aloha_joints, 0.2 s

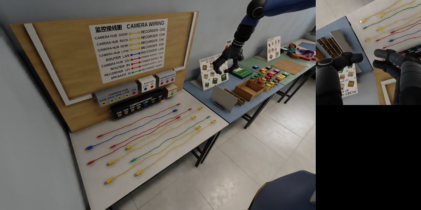R joints -9 115 -7 112 -60 12 62, 577 -683 391, 11 -1 -99, 56 83 5, 24, tips 0 -24 159, 15 22 160, -15 22 160. Torso joints 883. Base. Camera 288 185 822, 51 -53 -68, -68 -73 6
[-0.158, 2.003, -0.124, 1.962, -1.043, 0.218, 1.083, 0.16, 0.000, -0.024, 0.159, 0.015, 0.022, 0.160, -0.015, 0.022, 0.160, 0.883, 0.000, 0.000, 0.000]

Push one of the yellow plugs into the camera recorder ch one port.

[-0.093, 1.971, -0.200, 1.950, -1.038, 0.201, 1.125, 0.16, 0.000, -0.024, 0.158, 0.015, 0.022, 0.160, -0.015, 0.022, 0.160, 0.884, 0.000, 0.000, 0.000]
